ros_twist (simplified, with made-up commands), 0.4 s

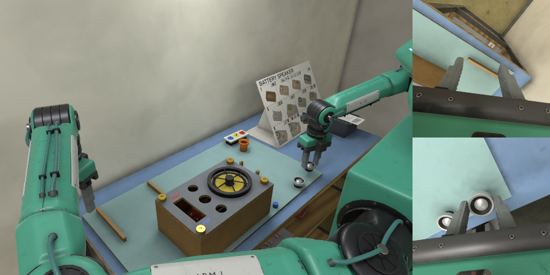R 410 -288 60, 0 0 -100, -35 -94 0, 40. L 602 463 222, 0 -1 -100, 92 40 0, 56. Base. Camera 15 618 716, 62 -59 -51, -69 -72 0

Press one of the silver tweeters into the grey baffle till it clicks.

right_twist: {linear: {x: 0.005, y: 0.159, z: 0.147}, angular: {x: 0.00, y: 0.00, z: 0.00}}
right_gripper: {position: 0.031}
left_twist: {linear: {x: 0.000, y: 0.000, z: 0.000}, angular: {x: 0.00, y: 0.00, z: 0.00}}
left_gripper: {position: 0.056}
cmd_vel: {linear: {x: 0.000, y: 0.000}, angular: {z: 0.000}}
